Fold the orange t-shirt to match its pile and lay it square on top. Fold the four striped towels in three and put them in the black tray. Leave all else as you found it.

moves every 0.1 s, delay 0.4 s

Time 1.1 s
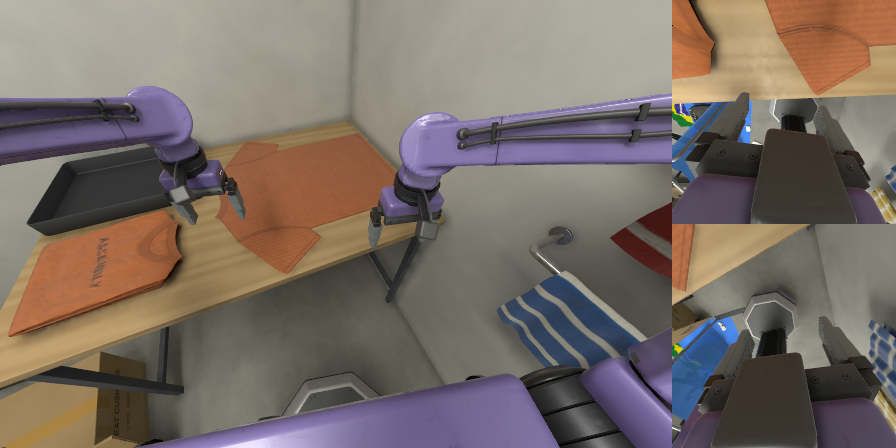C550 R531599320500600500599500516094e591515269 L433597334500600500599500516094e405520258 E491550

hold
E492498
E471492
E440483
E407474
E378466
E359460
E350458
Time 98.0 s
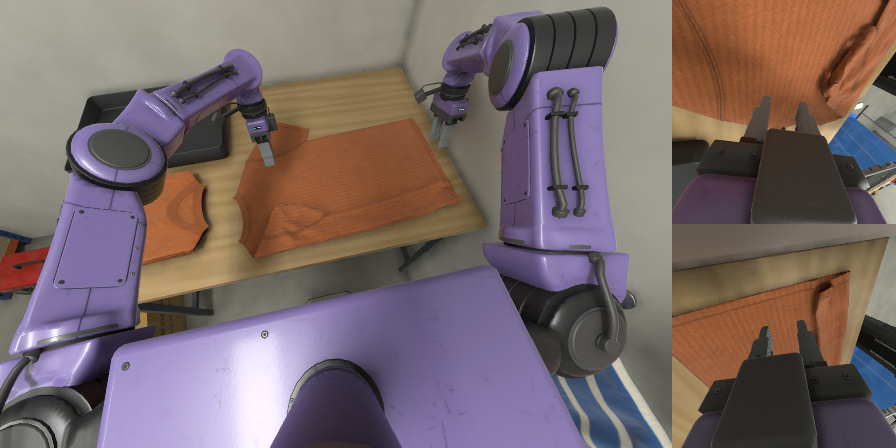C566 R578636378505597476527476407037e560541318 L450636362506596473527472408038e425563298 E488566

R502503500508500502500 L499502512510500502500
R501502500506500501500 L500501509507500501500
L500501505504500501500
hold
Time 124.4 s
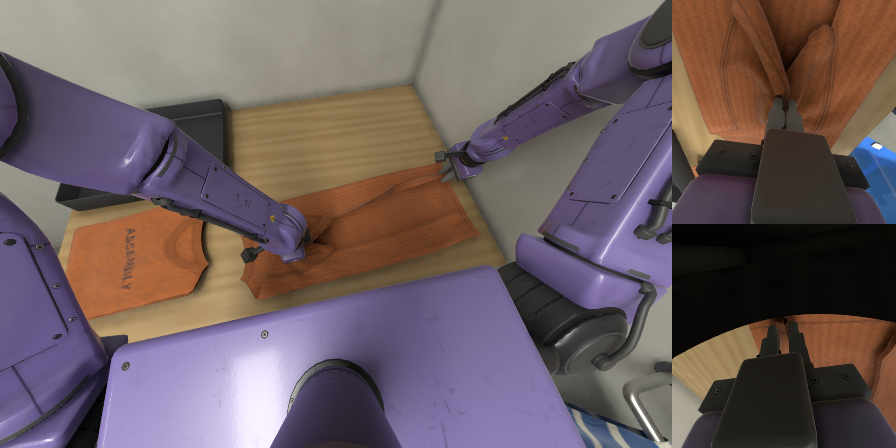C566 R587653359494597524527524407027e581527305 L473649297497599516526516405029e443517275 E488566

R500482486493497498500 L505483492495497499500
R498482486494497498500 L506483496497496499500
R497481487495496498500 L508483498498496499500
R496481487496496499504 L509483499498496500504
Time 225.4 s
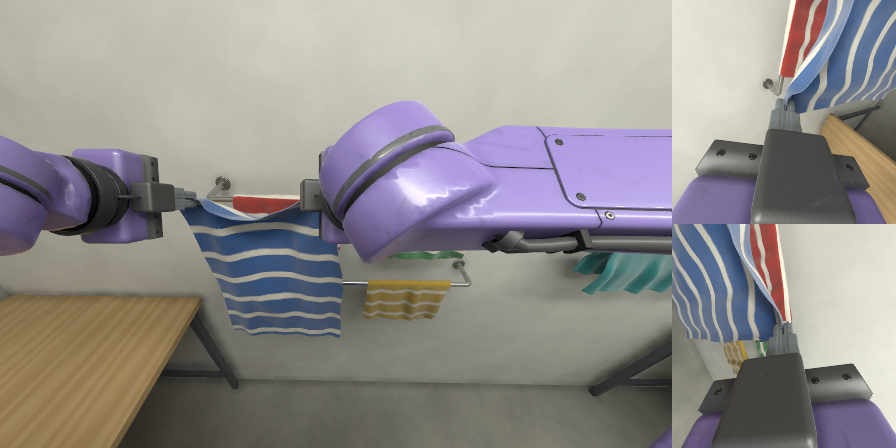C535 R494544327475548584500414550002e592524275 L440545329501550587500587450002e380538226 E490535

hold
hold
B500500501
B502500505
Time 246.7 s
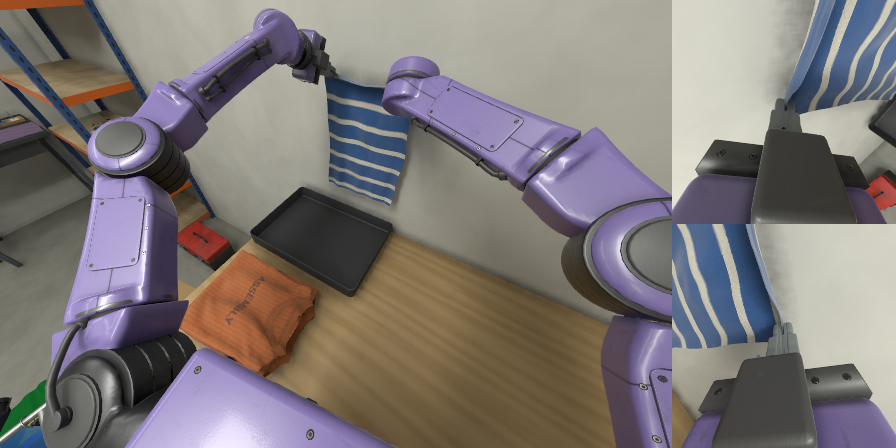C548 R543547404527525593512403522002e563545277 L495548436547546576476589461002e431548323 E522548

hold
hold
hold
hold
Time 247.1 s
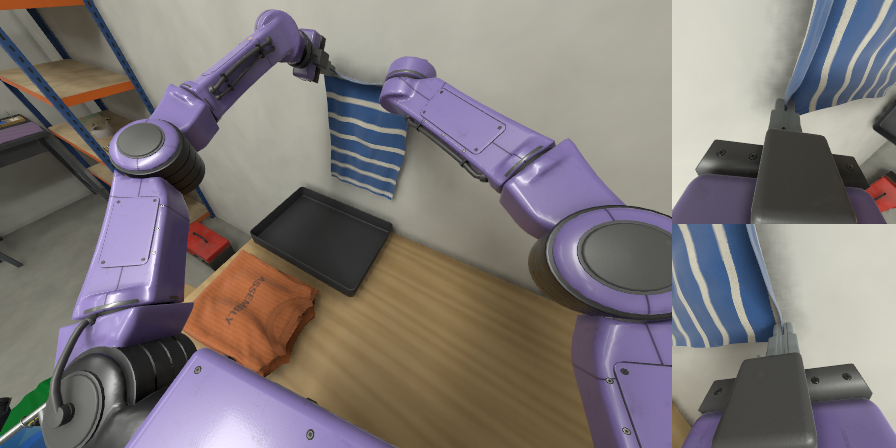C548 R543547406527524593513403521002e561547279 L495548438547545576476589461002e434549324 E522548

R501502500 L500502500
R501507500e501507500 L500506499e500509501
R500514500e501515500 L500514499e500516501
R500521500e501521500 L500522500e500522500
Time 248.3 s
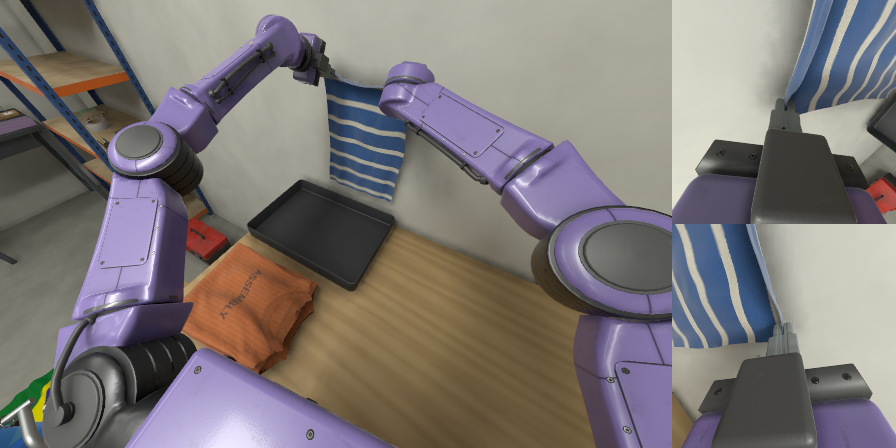C548 R543549407527524593513403521002e562548279 L495550438546545576476589461002e433550324 E522548

R500522500e500523500 L500522500e501522500
R500521500e500522500 L500521499e501522500
R500521500e500522500 L500521499e501522500
R500521499e501522500 L500522499e500522500
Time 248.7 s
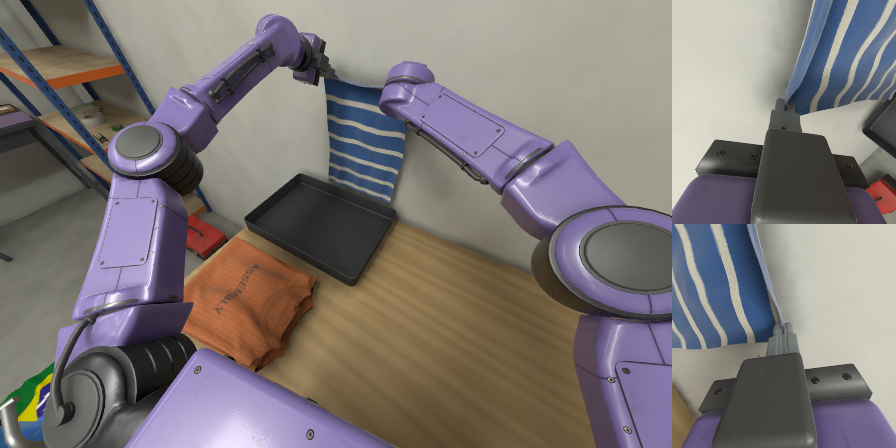C548 R543549406527524593513403521002e562547279 L495550438546545576476589461002e433549325 E522548

R500519500e500522499 L500519500e503522500
R501513500e498518499 L500512500e505518500
Re498510499
hold
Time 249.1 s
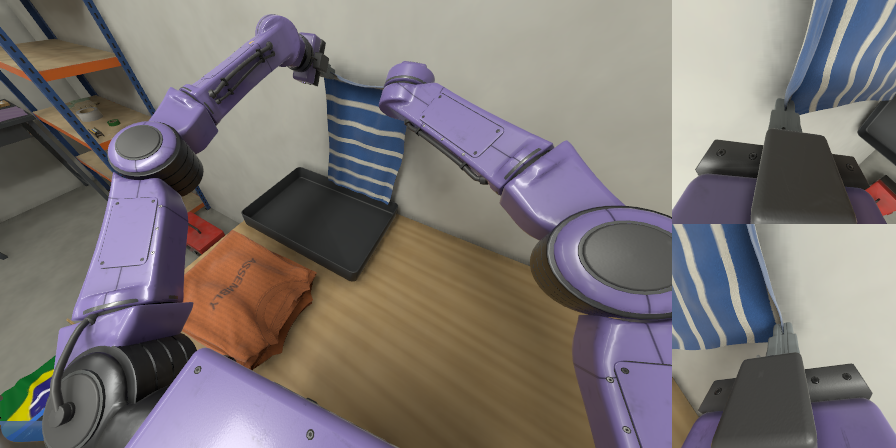C548 R543549407527524593513403521002e562547279 L495550438546545576476589461002e432549325 E522548

hold
hold
hold
hold
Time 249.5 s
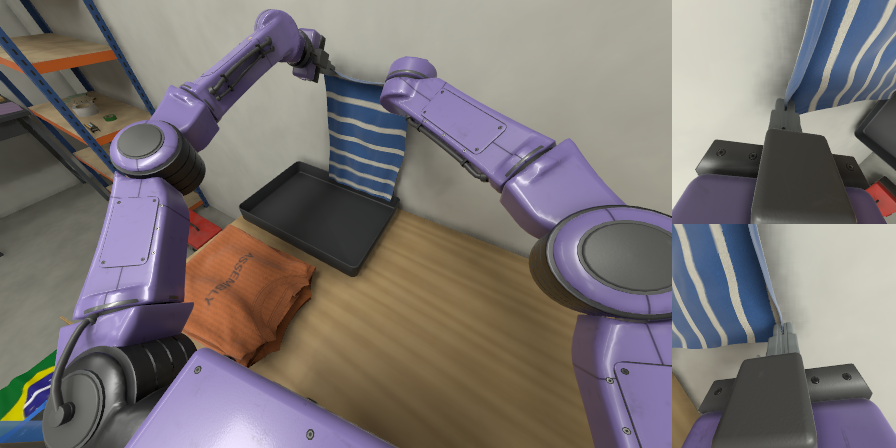C548 R543547407527524593513403521002e561547279 L495548438547545576476589461002e434549324 E522548

hold
hold
hold
hold
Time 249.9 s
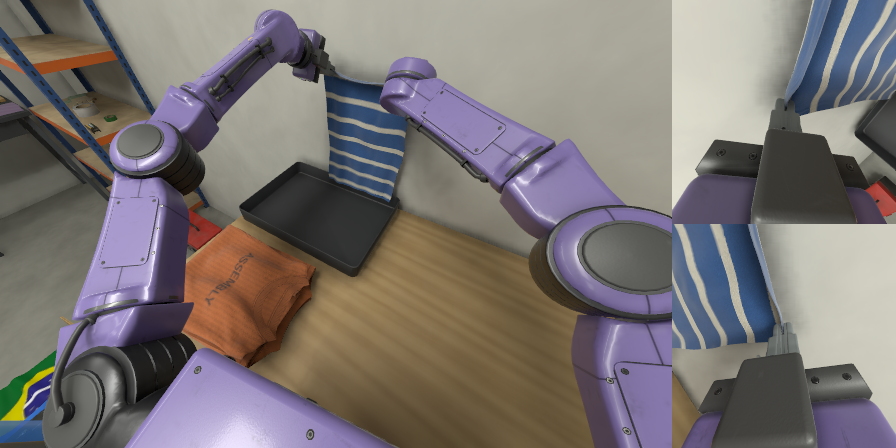C548 R543548407527524593513403521002e561548279 L495548438547545576476589461002e433549324 E522548

hold
hold
hold
hold
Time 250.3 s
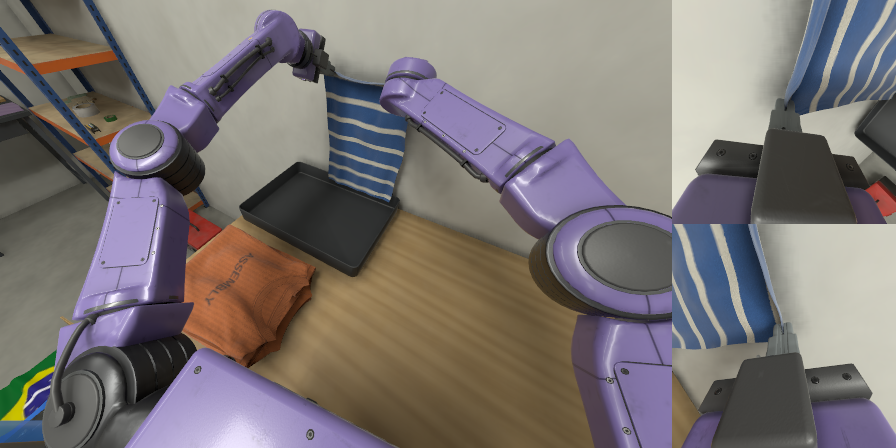C548 R543548407527524593513403521002e561548279 L495548438546545576476589461002e433549324 E522548

hold
hold
hold
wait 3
R500503500 L500503500
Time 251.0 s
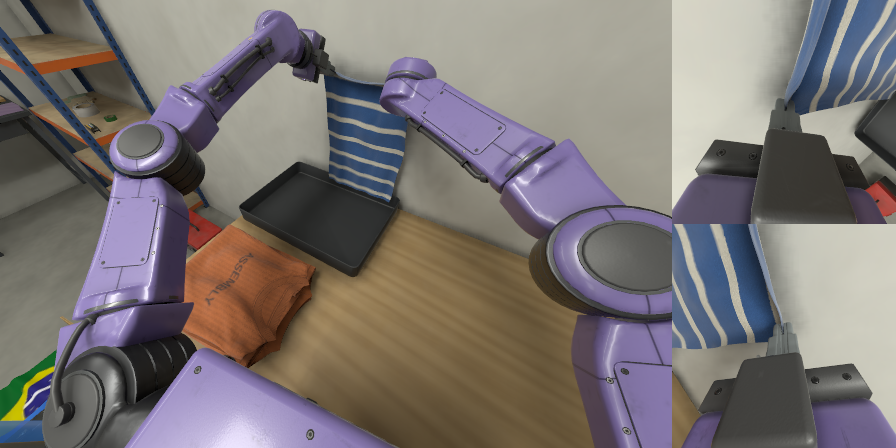C548 R543548407527524593513403521002e561548279 L495548438546545576476589461002e433549324 E522548

R499507500500499499500 L500507500499500500500
R499512500 L500513500
R500515499 L501516499499499501500
R499517497 L499517497498499501500
R497517494499500501500 L497516494497500502500
R493516489 L493516489496500502500
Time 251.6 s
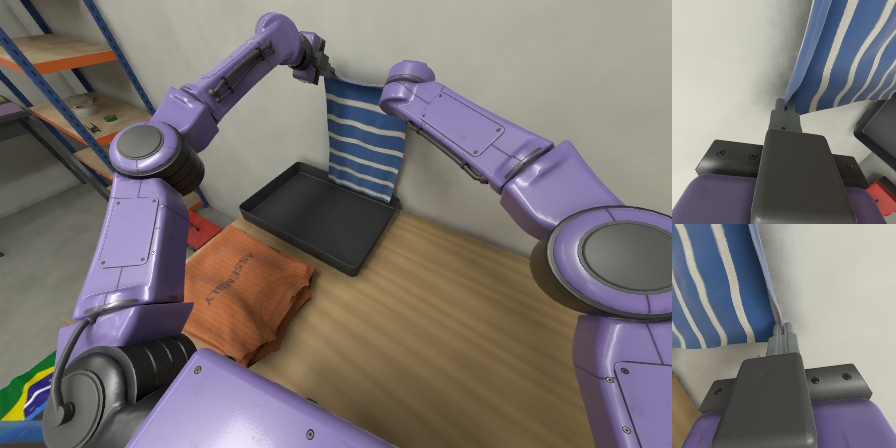C548 R543549407526523594512403521002e562548279 L494550438546546576476589461002e433550325 E522548

R491515484498500501500 L491515484496500503500
R489514482498500501500e512494495 L489515482496500502500
R490514482498500501500 L489514482497500502500
R490515484498500502500 L490516483497500502500
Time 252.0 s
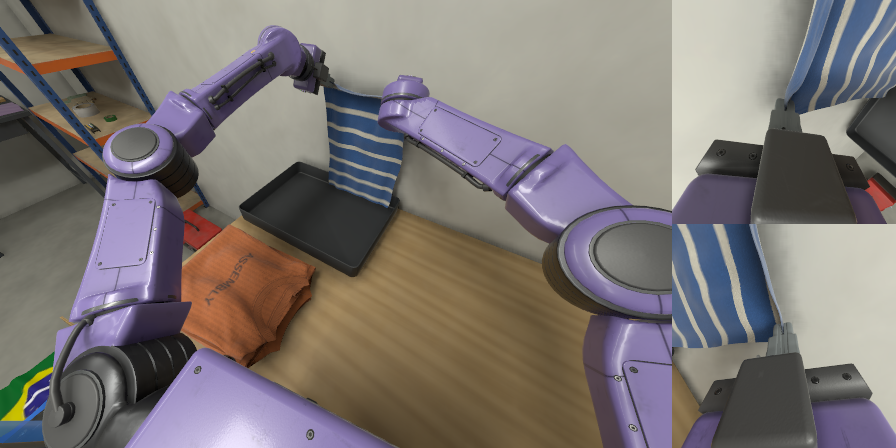C548 R542556405526524593513403522002e565547278 L494557436545549574475587458002e429551324 E522548

R491516485497500502500 L491515484
R491516485 L491516485497501501500
R491515485498500501500 L491515485498501501500
R491515485498500501500 L491516484497500501500e482507494
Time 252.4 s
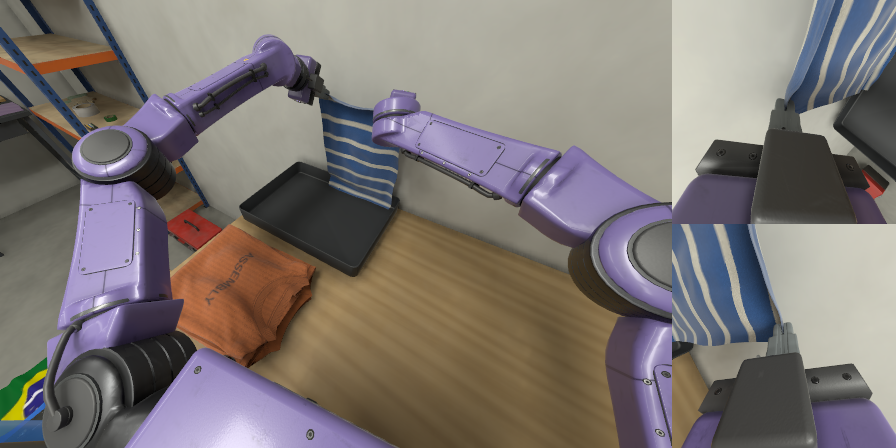C548 R539561399526526593514404524002e569545277 L490562430543553573473585455002e422550322 E522548

R491516485497500501500 L491516484498500502500
R491516485497500501500e504500499 L491516485498500501500
R491516485498500502500e504500499 L491516485498500501500
R492516485498501502500e504500499 L491516485498500501500
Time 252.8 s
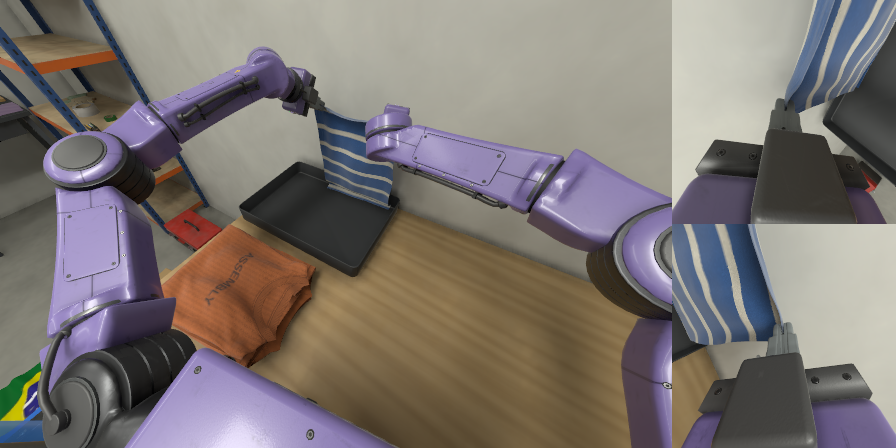C548 R535568393525530592516405527002e571543275 L486568424543556571471583452002e413552319 E522548

R492516485498501501500 L491515485498500502500
R491516485497500501500 L491516485498500502500
R491516485 L491517485497500501500
R491516485498500502500 L491516485497500501500
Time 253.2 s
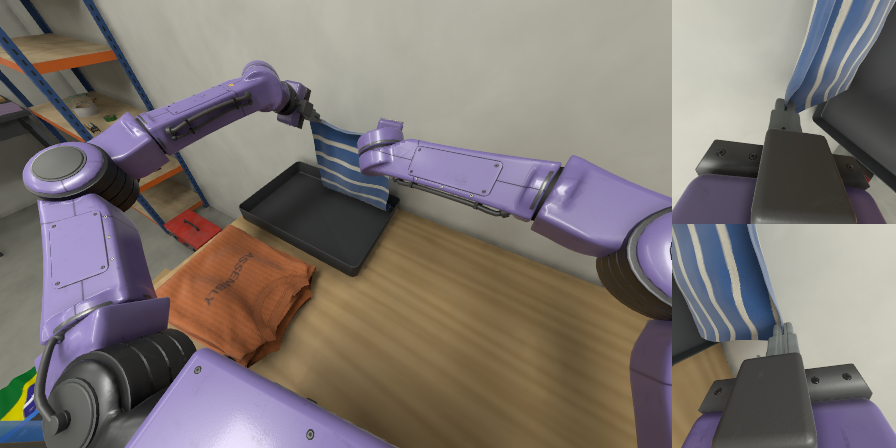C548 R531574387525533591518406529002e573542275 L483574418542558570470581450002e406554316 E522548

R491516485498500501500 L492516485
R491516485497500501500 L492516485498501501500
R492516486497500501500e501502501 L491516485498501501500
R492515487e501503501 L492515486498500502500
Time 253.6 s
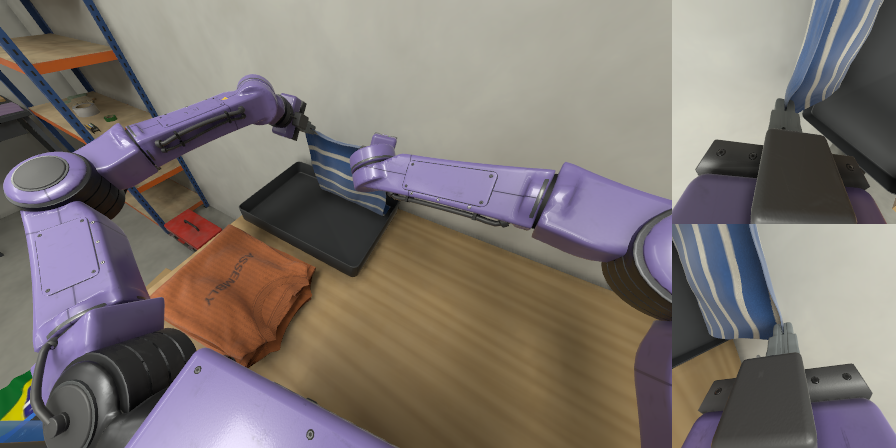C548 R528579382524536590518407532002e573542274 L480580413541561568469580448002e402556314 E522548

R493513488498500501500 L493513488
R495510491499500501500 L495510491499500501500
R497507493499500501500 L496506493
R498504496 L498504496499500500500
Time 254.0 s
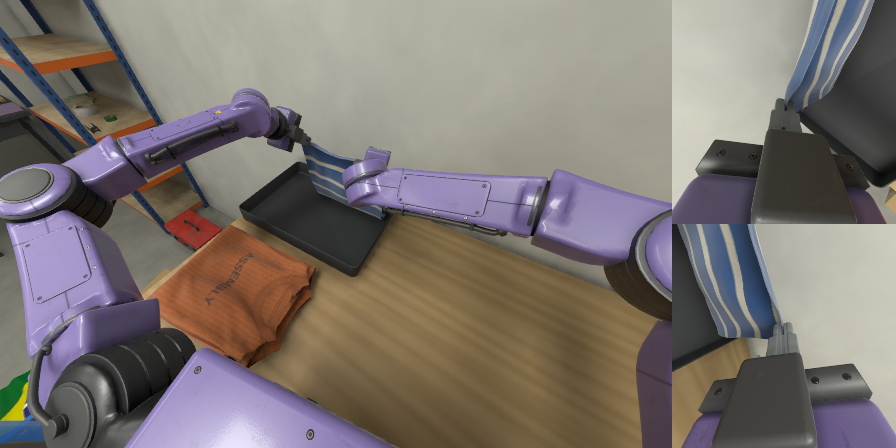C548 R525585377524539589520408535002e573541274 L476586408541563567468578446002e397558311 E522548

hold
hold
hold
L500499500
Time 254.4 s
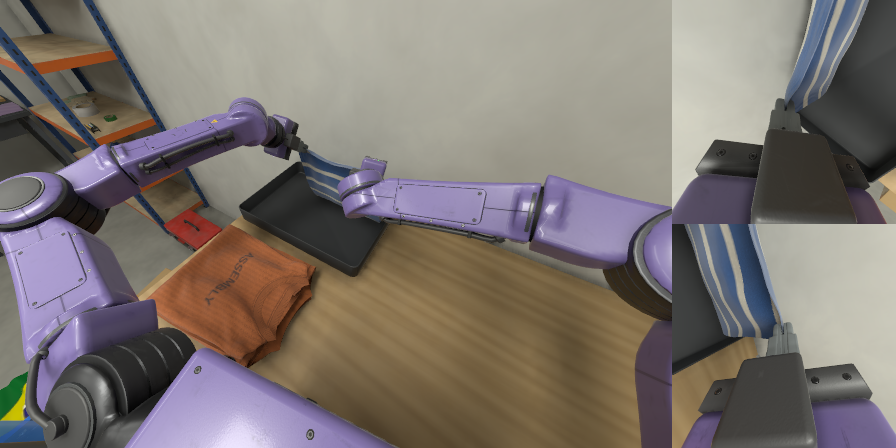C548 R523589373523540589521409536002e573542274 L474589404540564566467577445002e394560308 E522548

hold
hold
hold
hold
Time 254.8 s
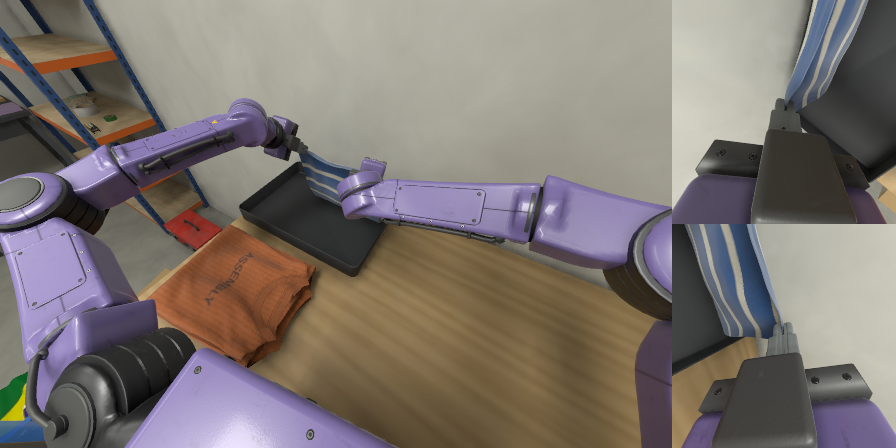C548 R523589373523540588521409536002e573542274 L474589404540564566467577445002e394560308 E522548

hold
R500499500
R501497501 L501497501
R502493503 L502493503
R504488506501500500500 L504488506501500500500
R505484508502500499500 L506484508502500499500
R507480510 L507480511502500499500
R507479512502500499500e501499499 L508478512502500499500
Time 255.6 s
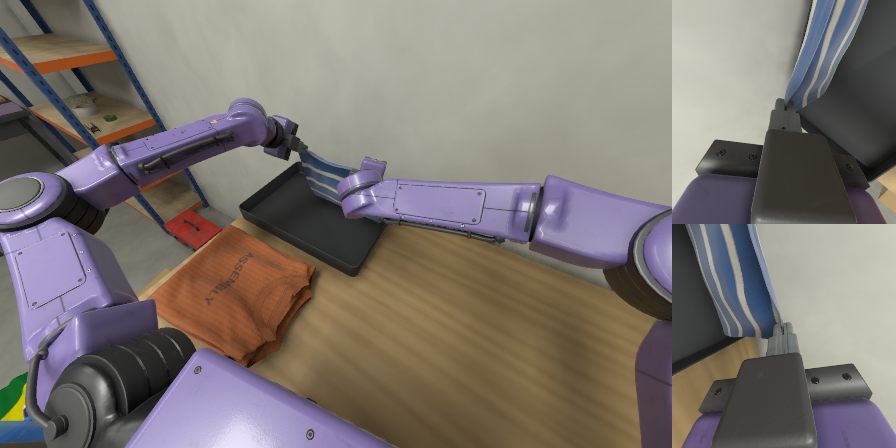C548 R523588373523540588521409536002e573542274 L474589404540564566467577445002e394560308 E522548

R508477514503500499500e501500500 L508478513503500499500
R509478514503500498500e500501501 L509478514503500498500
R510478514503501498500 L509479515503500498500
R510480515503501499500 L509479515
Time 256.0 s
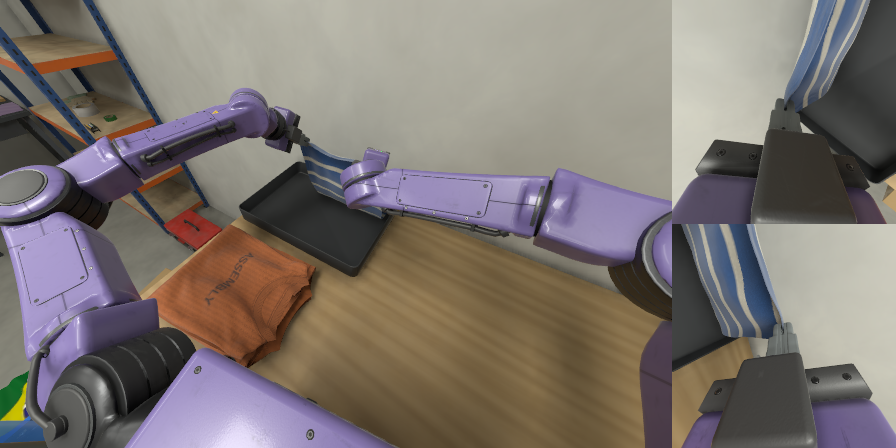C548 R525583376523539589520408535002e573540274 L476584407540563567468578446002e397558310 E522548

R509480515503500499500 L510480515503500499500
R509481515 L510480515503501499500
R510482516502500499500 L510482516503500498500
R510482516503500499500 L510482516503500498500e517497510
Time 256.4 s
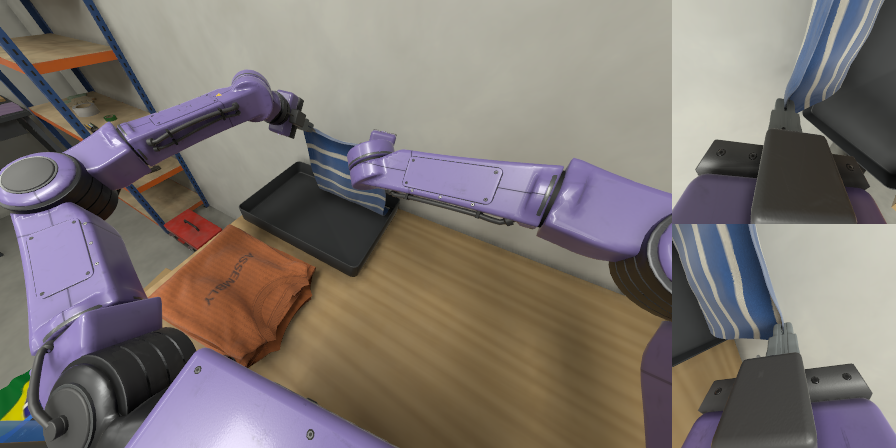C548 R528575381525536590519407532002e573540274 L479576413542560569469580449002e401555313 E522548

R511483517503500498500 L510483517503500498500
R511484517503500498500 L511484517503500498500
R511485517503500498500e496507505 L511484518504500498500
R511485517503500498500 L512484518505500498500
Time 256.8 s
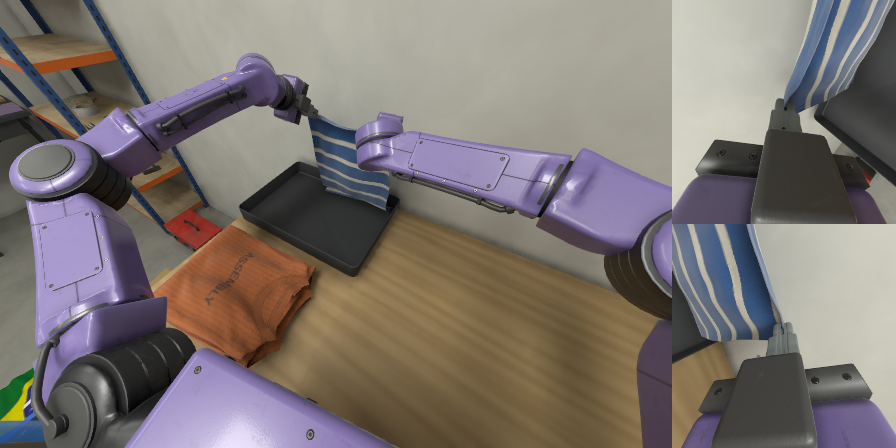C548 R532568387525533591518406529002e572540274 L483568419543557570470582452002e407552316 E522548

R512485518503500498500 L512484519505500497500
R512486519504500498500 L512486519505500497500
R512487520 L512487520505500497500
R513487520503500499500 L512487520505500497500
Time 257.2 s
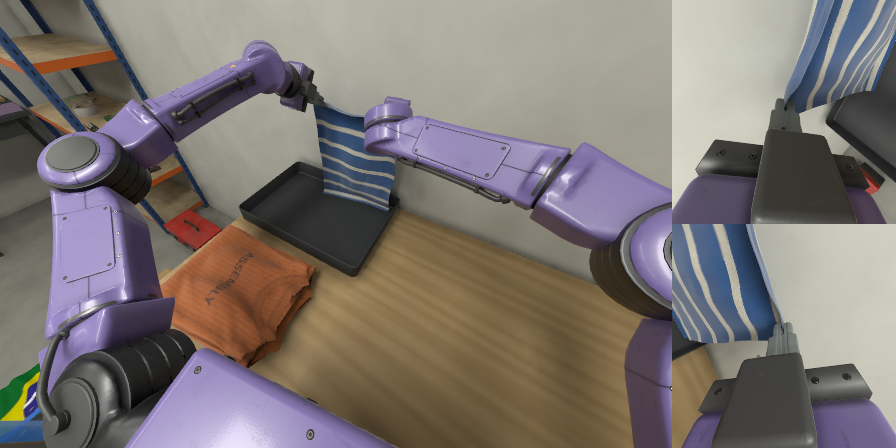C548 R536562394526529592515405526002e570542275 L487562425544553572472585455002e414551319 E522548

R512488519503500499500 L512488519504500497500
R511491516503500498500 L511490516504499498500
R508493513 L509493513
R506494509502500499500 L506495509502500499500
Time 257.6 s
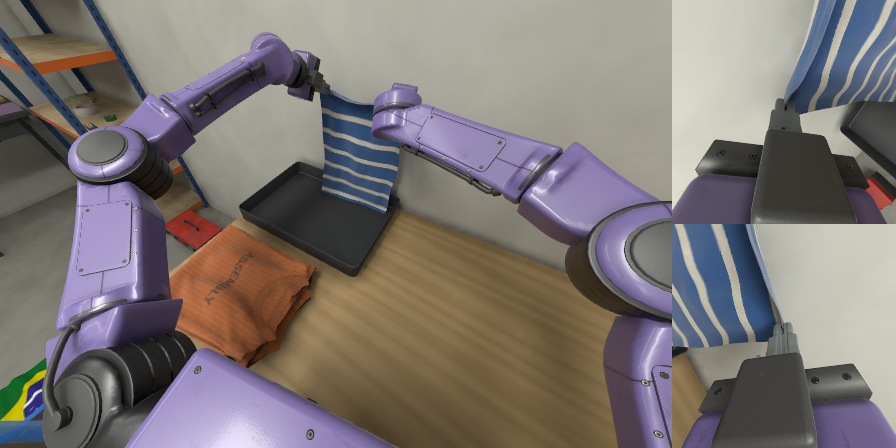C548 R541556402527524593513403522002e566546278 L492556433546546575475589461002e425550323 E522548

L503497505502500499500
hold
hold
L500499499500500500500
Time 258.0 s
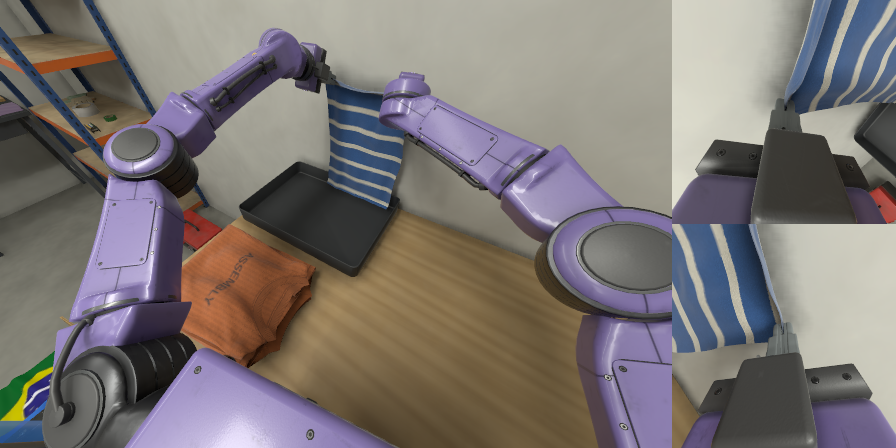C548 R544553408527521594511402519002e562549279 L496553439547542577478591464002e431551325 E522548

hold
hold
hold
hold
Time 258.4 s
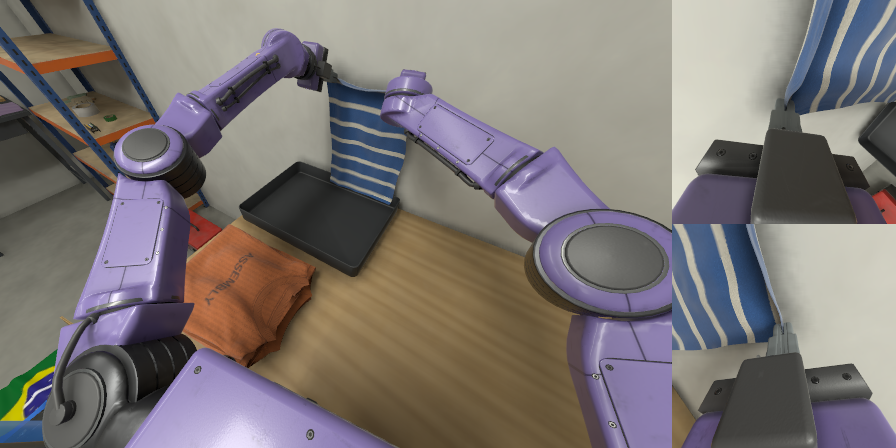C548 R545552409527520594511402518002e561550280 L496553440547541578478591465002e433551325 E522548

hold
hold
hold
hold
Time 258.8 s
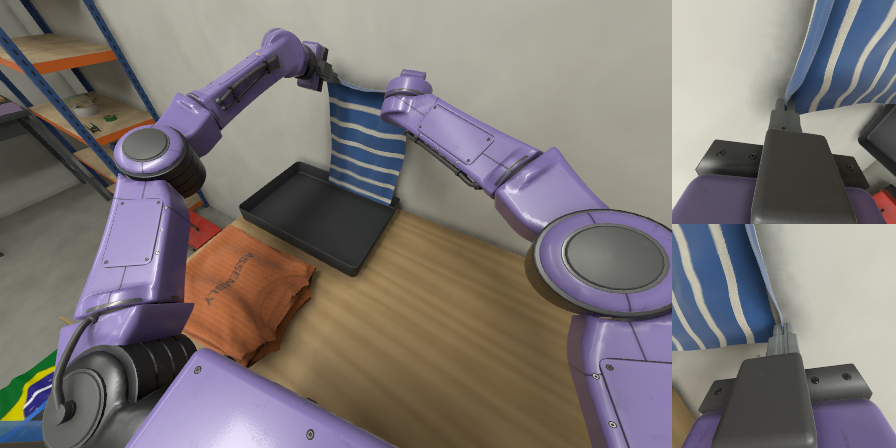C548 R545552409527520594511402518002e561550280 L496553440547541578478591465002e433551325 E522548

hold
hold
hold
hold
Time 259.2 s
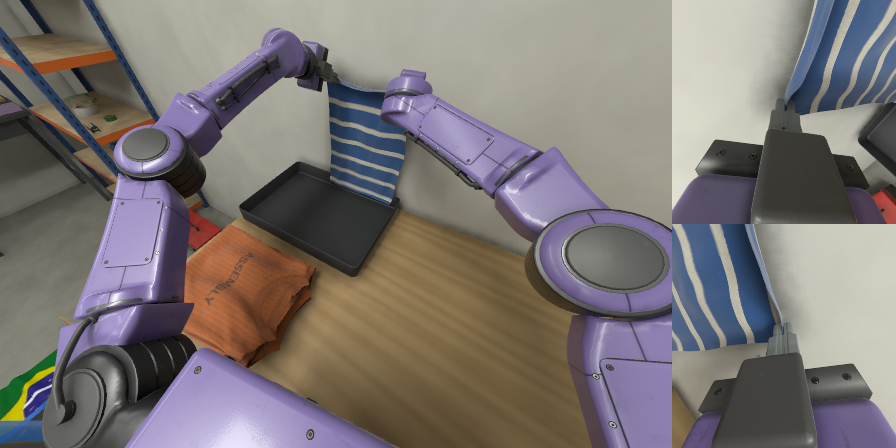C548 R545552409527520594511402518002e561550280 L496553440547541578478591465002e433551325 E522548

hold
hold
hold
hold
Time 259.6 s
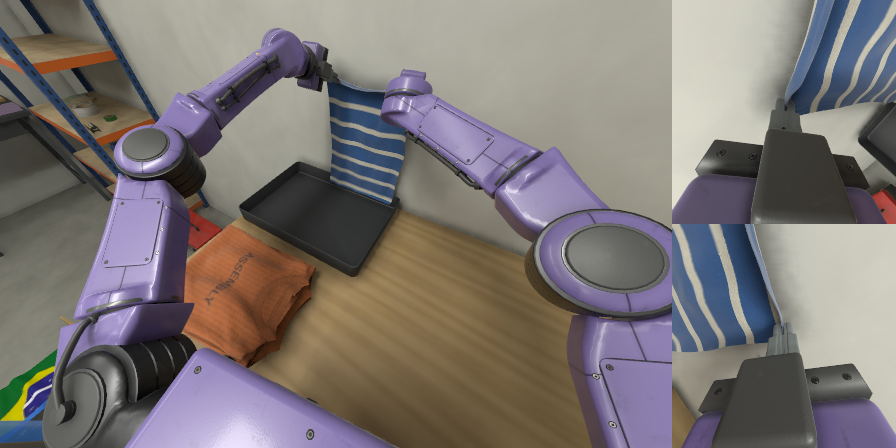C548 R545552409527520594511402518002e561550280 L496553440547541578478591465002e433551325 E522548

hold
R500501499 L499501499
R499503498 L498502498
R497505496 L496504495499500500500
R496505493500499500500 L495505493498500501500
R495505490499499500500e512495497 L493505491498500501500
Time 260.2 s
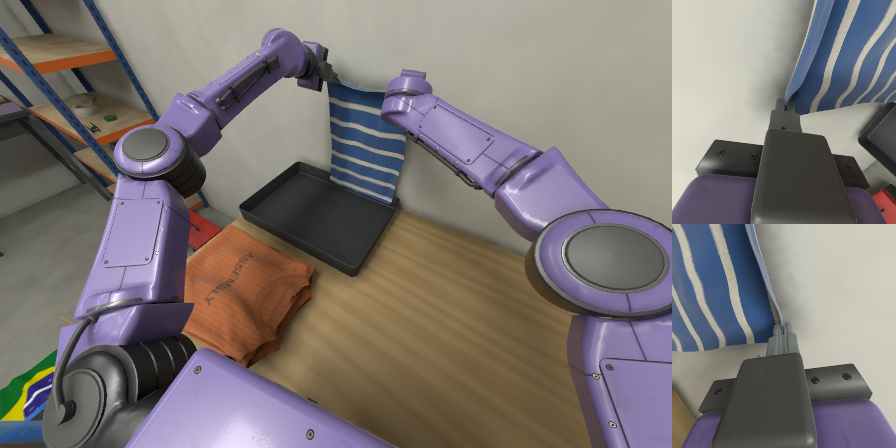C548 R545552409527520594511402518002e561549280 L496553440547541578478591465002e433551325 E522548

R494504488 L493504489497500501500
R493504488498500501500 L493504487497500502500
R492503487498500502500 L493503486497500502500
R492503487497500502500 L492503486497500502500e485500496
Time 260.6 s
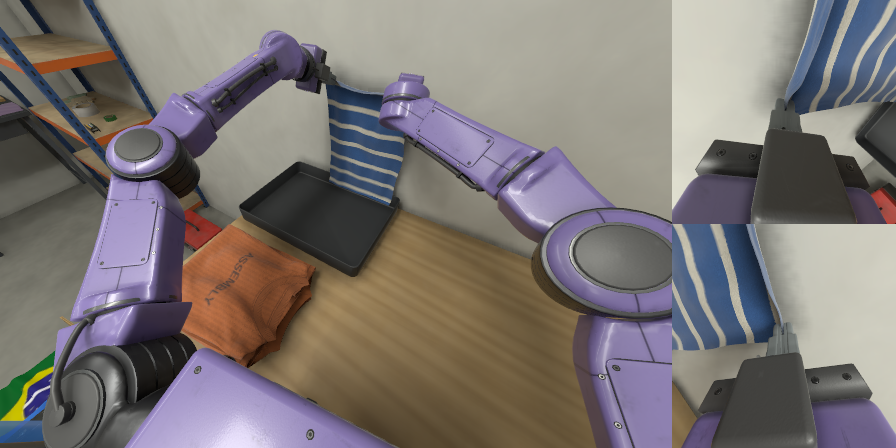C548 R544554407527520594511402518002e564548279 L495554438547543577478590464002e429551324 E522548

R492503486497500501500 L492503486497500502500
R492504487497500501500 L492504487497500502500
R493504487498500501500 L492505488497500502500
R493506488498500501500 L493506488
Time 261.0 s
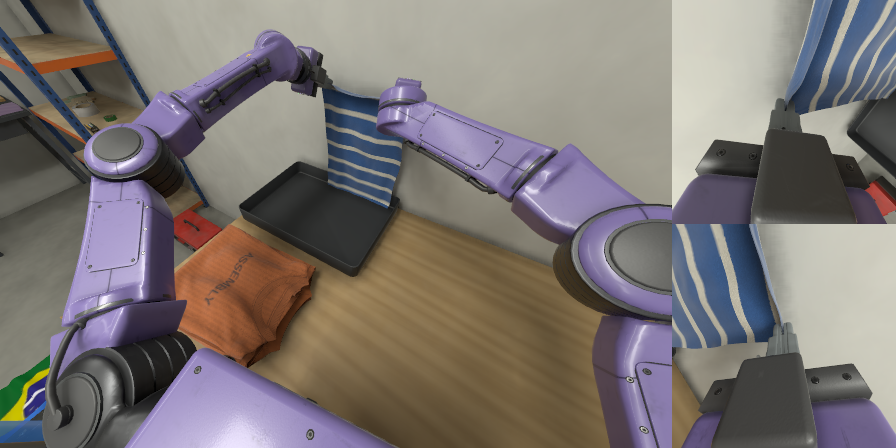C548 R541555403526523594512403520002e566546278 L493556434546546576476589461002e425550323 E522548

R493507489498500501500 L493507488498500501500
R493508489e505499499 L494507488498500501500
R494508489499500501500 L494508489497500502500
R495508490499500501500 L494508490
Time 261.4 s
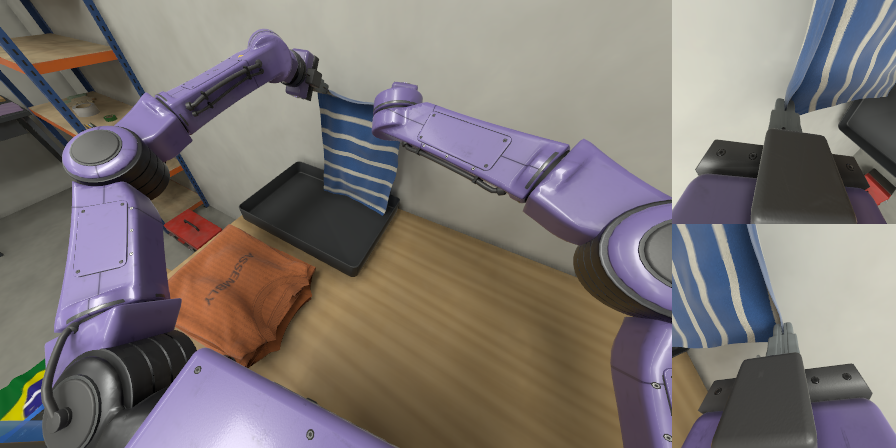C548 R538557398526526593514404523002e569543276 L489557430545550574474587458002e419550321 E522548

R495507492499500501500 L495508492498501501500
R496506494 L496506493
R497505495 L497505495
hold
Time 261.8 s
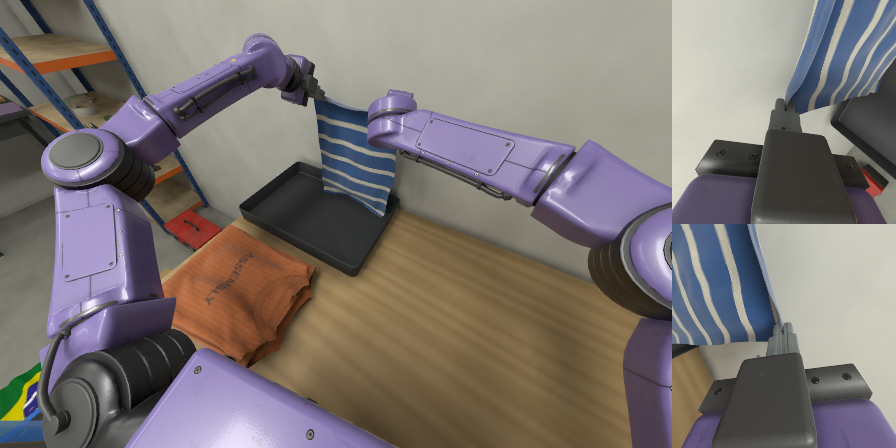C548 R536560394525528593515404525002e571541275 L487560425544553573473585455002e414550318 E522548

hold
R500500500
R500500500
hold
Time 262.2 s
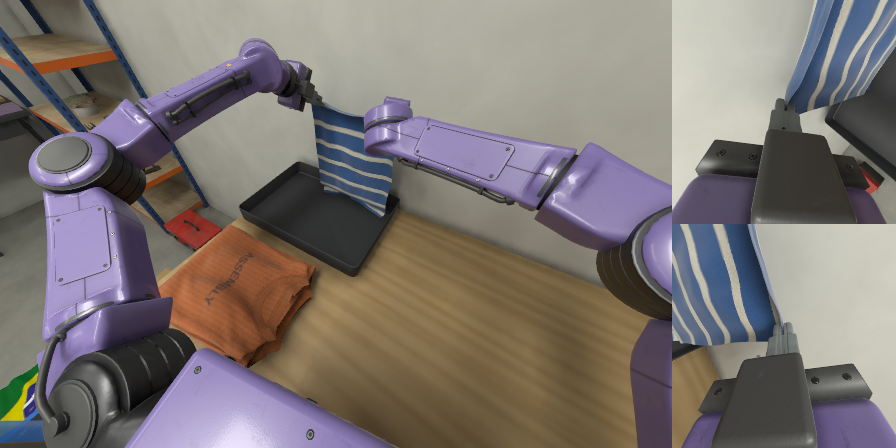C548 R534562392525529592515405526002e572541274 L485562423544554572472584454002e412551318 E522548

hold
hold
hold
hold
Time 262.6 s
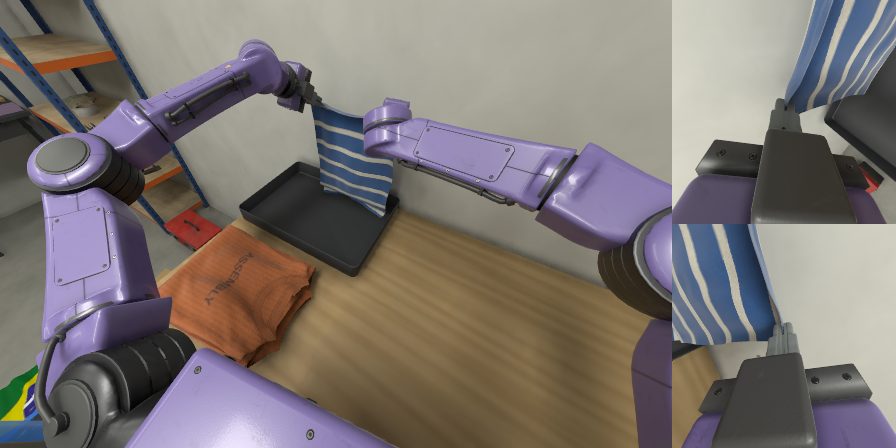C548 R534562391525529592515405526002e571541274 L485563422544554572472584454002e411551317 E522548

hold
hold
hold
hold
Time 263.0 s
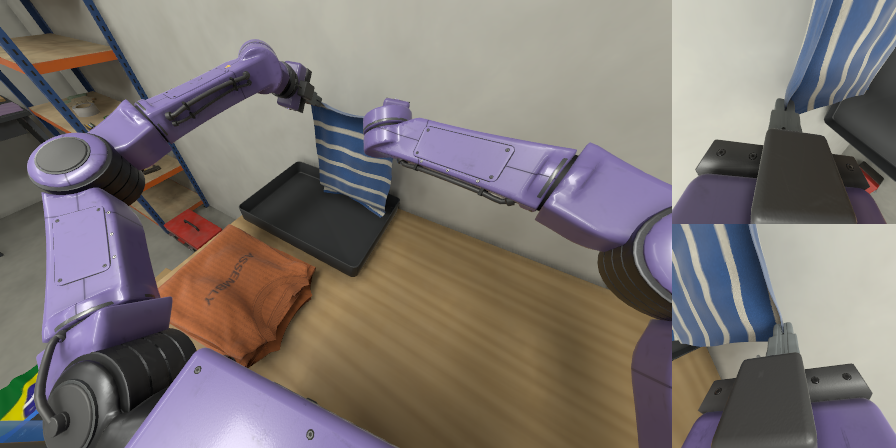C548 R534562391525529592515405526002e572541274 L485563422544554572472584454002e411551317 E522548

hold
hold
hold
hold
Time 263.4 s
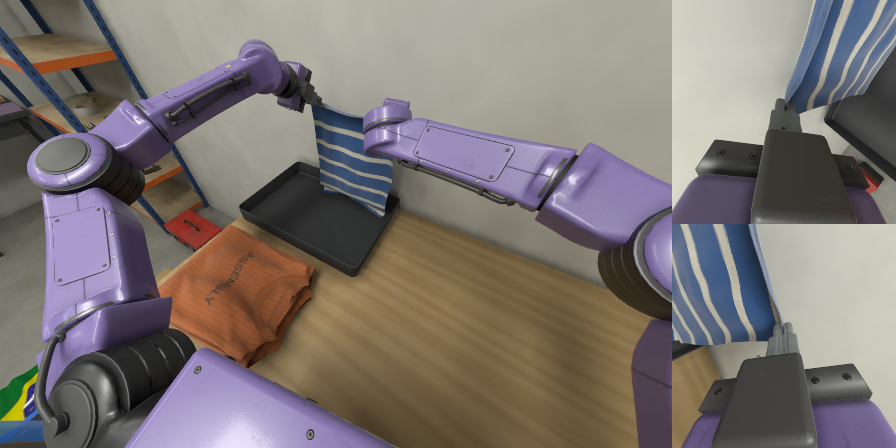C548 R534562391525529592515405526002e572541274 L485563422544554572472584454002e411551317 E522548

R500498500499500501500 L500498500499500501500
R500496500 L500496500
R501494500498500501500 L501494500499500501500
R501492501497500501500 L501492501499499501500
R501490501497501502500 L502490502498499501500
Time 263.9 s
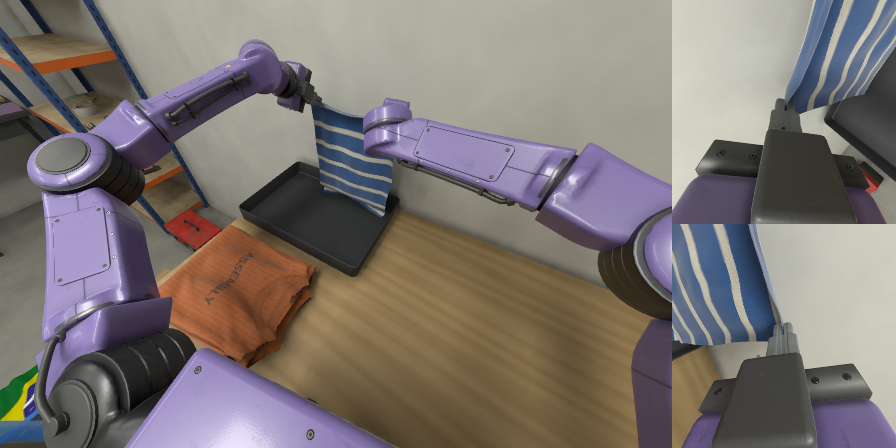C548 R534562391525530592516405526002e572541274 L485563422544554572472584454002e412551317 E522548

R501489502497501502500 L502488502498500501500
R501488502496500503500 L501488502498500502500
R501487502496500503500 L501487502498500502500
R501487502496500502500 L501487502498500501500
